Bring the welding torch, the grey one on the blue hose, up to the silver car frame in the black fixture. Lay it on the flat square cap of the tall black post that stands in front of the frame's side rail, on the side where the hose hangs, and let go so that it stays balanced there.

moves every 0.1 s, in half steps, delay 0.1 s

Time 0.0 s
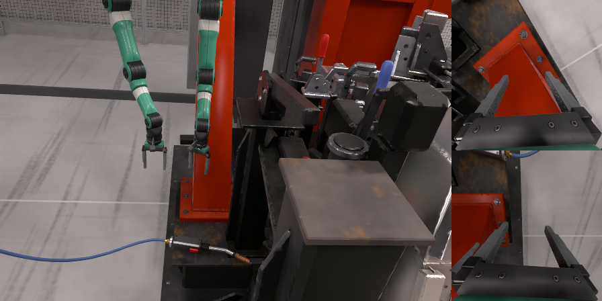C533 R443759601500600500400500502080e417655636 L493773621497600496411499545080e494663662

hold
B503500496
B510502487
B521503473
B532504459
B542505447
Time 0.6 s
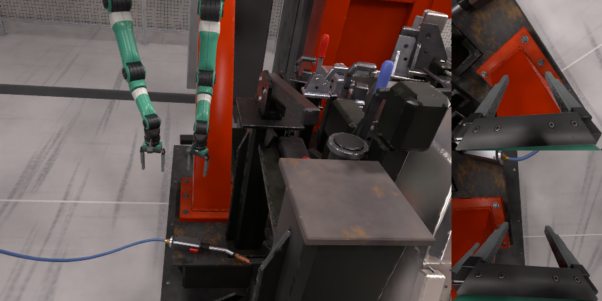C533 R441759596500600500400500508080e417655633 L492773614497600496413499549080e495664656

B549506438
B555506430
B559506425
B561506422
B561506422
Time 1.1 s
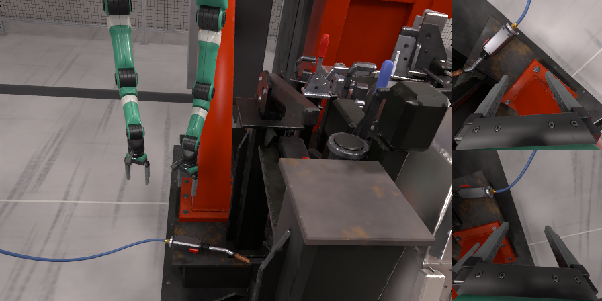C533 R426759571500600499405501531080e412655615 L480773576496600497427499569080e494663619

B559506424
B555505429
B549505437
B542505447
B533504458
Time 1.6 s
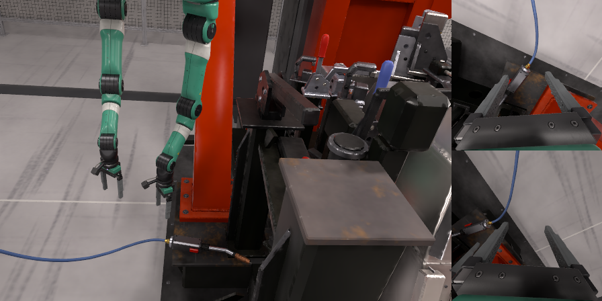C533 R405759550500600499416501554080e402655595 L458773541495600498447499585080e482663578

B522503471
B511501485
hold
hold
hold
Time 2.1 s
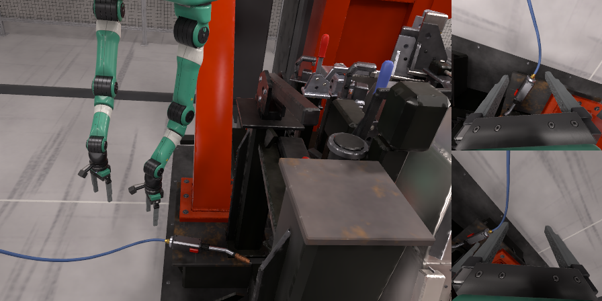C533 R398759546500600500420500560080e397655589 L451773533495600499453499588080e475663565

hold
hold
hold
L500502500
L497508499497502507500
L494516499495502515500
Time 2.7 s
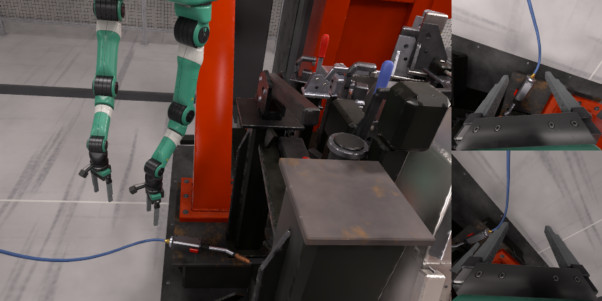C533 R398759546500600500420500560080e397655589 L451773533495600499453499588080e475663565

L494524499489502524500
L496528501484502530500
L498524501479504530500
L503520501478506524500
L505512497478506517500
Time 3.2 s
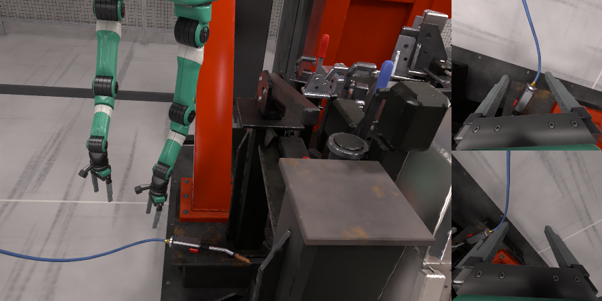C533 R398759545500600499420500560080e397655589 L450777533479597491455499589080e477663565

L506506494476506511500
L508502490476508504500
L516504492476508496500
L527506494476510489500
L537508498476514482500e500500507
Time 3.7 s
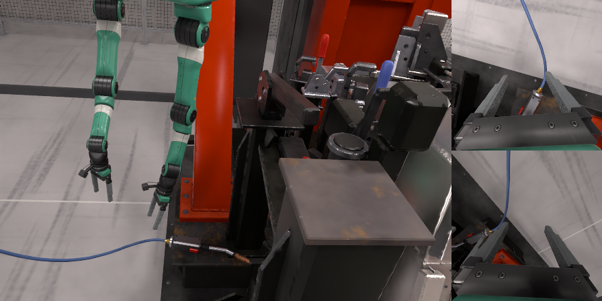C533 R398759546500600500420500560080e397655589 L451779532472593477459510591080e477664565

L544506495475518476500
L547502491473522470500
L544496483474522467500e497500509
L543492482475522466500e499500513
L543492486482520464500e504502517
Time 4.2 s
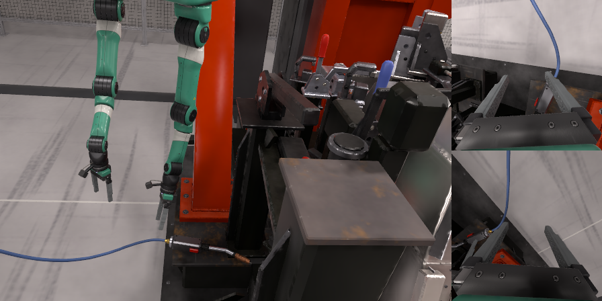C533 R398759546500600500420500560080e397655589 L459780530483591463474532591080e477664567

L545494492488518463500e505502518
L543494501494518461500
L543492508499518458500
L540488514505518456500
L536484519509518456500
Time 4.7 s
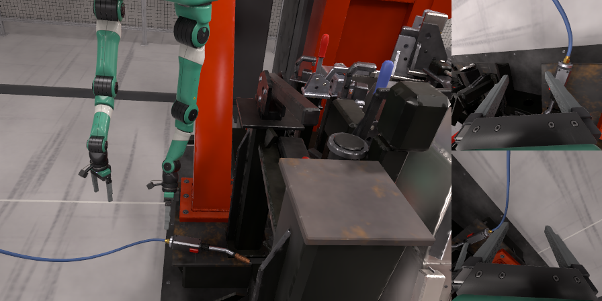C533 R398759546500600500420500560080e397655589 L468778529501590456497544590080e479664571

L530474524518514458500
L524462530523510459500
L521448539529504464500
L520436549534498468500
L520424556539492472500
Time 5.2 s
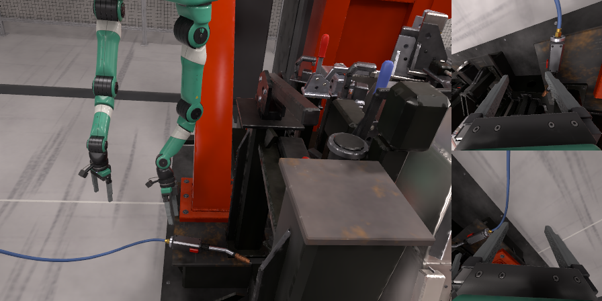C533 R398759546500600500420500560080e397655589 L474772533525590465517531593080e484664576

L520418561541488476500
L517424556536488482500
L514438548529490486500
L511462531518492491500
hold
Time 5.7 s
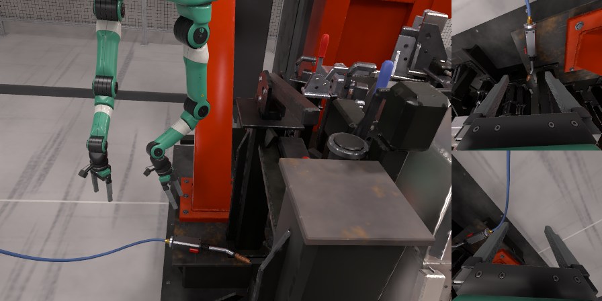C533 R398759546500600500420500560080e397655589 L478757545540591490514504599080e490664581

hold
hold
hold
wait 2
R500506500e500506500 L500504500
R500516500e500514500 L500514500e500516500
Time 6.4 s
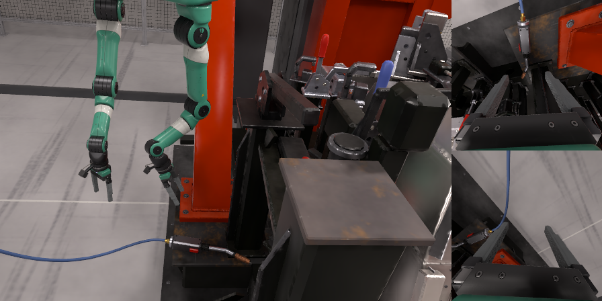C533 R398759546500600500420500560080e397655589 L478754547542591495512500599080e490664581

R500528500e500528500 L500528500e500528500
R500542500e501540497 L500542500e500540500
R500554500e500544488 L500554500e497550499
R500566500e500532464 L500566500e495556496
R499564498e500538471 L500564500e496556498
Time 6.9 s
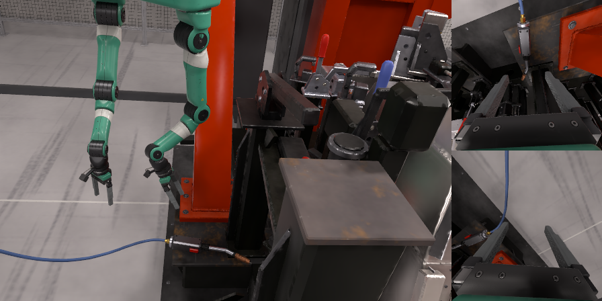C533 R398765546500600500420500560080e397660589 L478761547542591495512500599080e490669581

R501562497e501538473 L499562498e496556498
R499558498e501548490 L499556498e500556500
R501558502e500552493 L500556500e500556500
R500554500e501562509 L500554500e501556502
R500554500e500560507 L500554500e501556502
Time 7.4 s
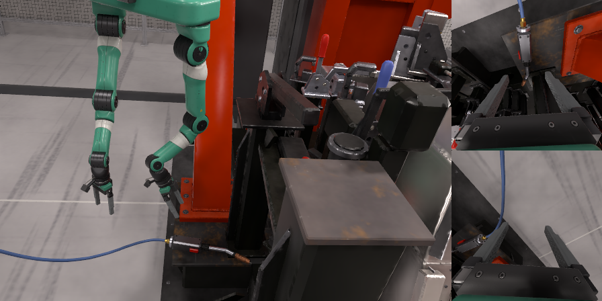C533 R398778546500600500420500560080e397668584 L478773547542591495512500599080e489681580

R500556500e500554500 L500556500e500556500
R500558500e500550493 L500558500e500556500
R499556498e500552493 L500558500e500556500
R500552500e501562509 L500552500e501556502
R500552500e499560510 L500552500e501554502
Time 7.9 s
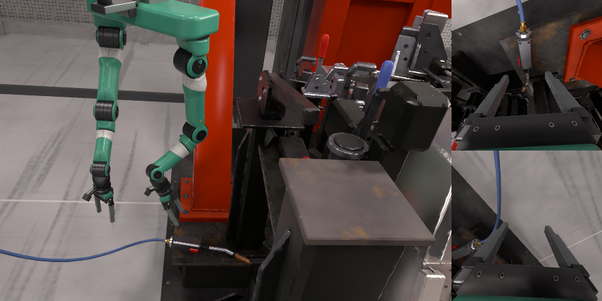C533 R398789546500600500420500560080e397680584 L478785547542591495512500599080e489692580

R501554502e500554500 L500554500e500554500
R500554500e501554502 L500554500e500554500
R501554497e501550494 L499554498e500554500
R499554498e501556502 L500552500e501554502
R500554500e501556502 L501554502e501554502
